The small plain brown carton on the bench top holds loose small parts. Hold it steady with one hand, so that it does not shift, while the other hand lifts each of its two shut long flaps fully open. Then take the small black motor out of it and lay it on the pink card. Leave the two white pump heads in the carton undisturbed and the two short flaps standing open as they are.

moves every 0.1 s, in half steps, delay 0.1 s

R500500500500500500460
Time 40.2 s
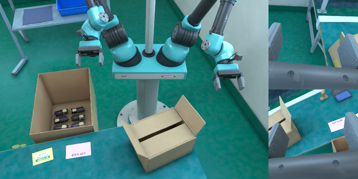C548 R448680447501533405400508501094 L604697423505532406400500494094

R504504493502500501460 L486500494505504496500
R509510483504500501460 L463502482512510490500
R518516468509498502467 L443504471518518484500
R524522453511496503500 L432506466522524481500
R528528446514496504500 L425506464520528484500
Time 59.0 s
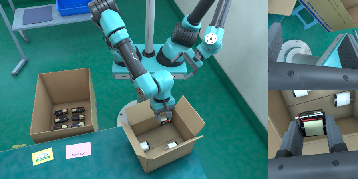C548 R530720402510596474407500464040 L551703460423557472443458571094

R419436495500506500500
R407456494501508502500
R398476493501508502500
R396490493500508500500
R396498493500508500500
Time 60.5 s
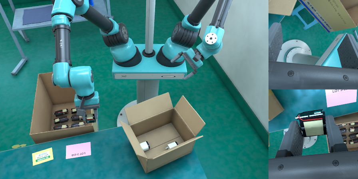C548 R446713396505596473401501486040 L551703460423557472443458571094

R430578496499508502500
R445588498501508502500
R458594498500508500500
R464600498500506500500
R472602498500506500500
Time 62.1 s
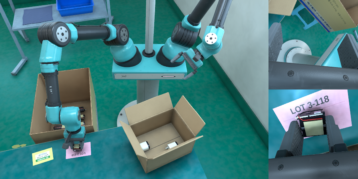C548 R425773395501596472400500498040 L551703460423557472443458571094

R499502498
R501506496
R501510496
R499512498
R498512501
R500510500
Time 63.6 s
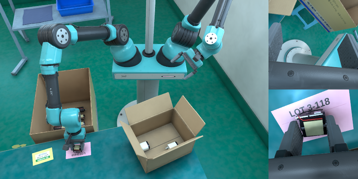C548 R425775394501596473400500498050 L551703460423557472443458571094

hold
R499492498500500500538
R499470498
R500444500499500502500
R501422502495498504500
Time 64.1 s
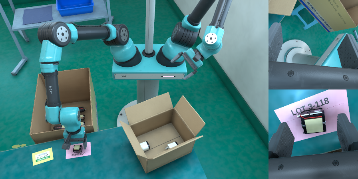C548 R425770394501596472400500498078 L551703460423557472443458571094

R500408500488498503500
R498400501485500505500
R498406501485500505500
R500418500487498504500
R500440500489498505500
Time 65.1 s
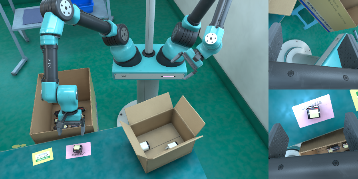C548 R424740394496591458400494497094 L551703460423557472443458571094

hold
hold
hold
hold
hold
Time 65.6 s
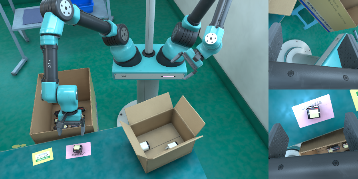C548 R424740394496591458400494497094 L551703460423557472443458571094

done
